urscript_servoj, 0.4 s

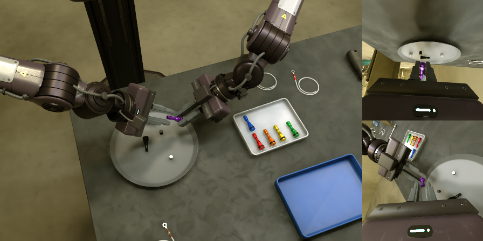R joints 86 43 -107 110 -29 9 -61, 438 36 99, 2 73 -68, 61 -55 -57, 17. L joints 65 60 -87 107 -41 19 45, 440 77 69, 0 -77 -64, 100 0 0, 15. Torso joints 726. Base. Camera 837 -70 824, -45 17 -88, 32 95 1
servoj([1.5059, 0.7436, -1.8694, 1.9227, -0.5036, 0.1546, -1.0613]) # right
rq_move(216) # right
servoj([1.1393, 1.0429, -1.5149, 1.8669, -0.7121, 0.3397, 0.7915]) # left
rq_move(221) # left
set_torso([0.726])
set_base([0.000, 0.000, 0.0000])

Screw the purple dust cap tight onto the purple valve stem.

servoj([1.6466, 0.7057, -2.0352, 1.9372, -0.3866, 0.1742, -1.9314]) # right
servoj([1.1446, 1.0465, -1.5125, 1.8731, -0.7160, 0.3410, 0.7973]) # left
rq_move(255) # left
set_torso([0.722])
set_base([0.000, 0.000, -0.0003])
